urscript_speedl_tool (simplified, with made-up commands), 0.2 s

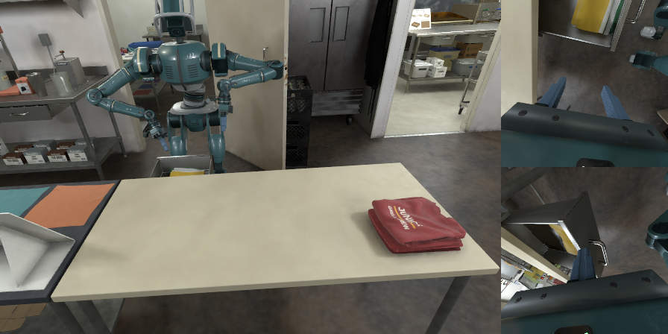R -511 735 1397, 42 76 -50, 9 51 85, 0. L -165 593 1333, -8 96 -26, -3 26 97, 67. Base. Camera 1524, -3 53 85, 100 5 0

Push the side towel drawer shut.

right: speedl(in_tool([0.045, 0.089, 0.112, 0.29, -0.04, -0.06]), a=5)
right: rq_move(254)
left: speedl(in_tool([-0.080, 0.055, -0.063, 0.07, -0.02, 0.01]), a=5)
left: rq_move(94)
set_base([0.000, 0.000, 0.00])
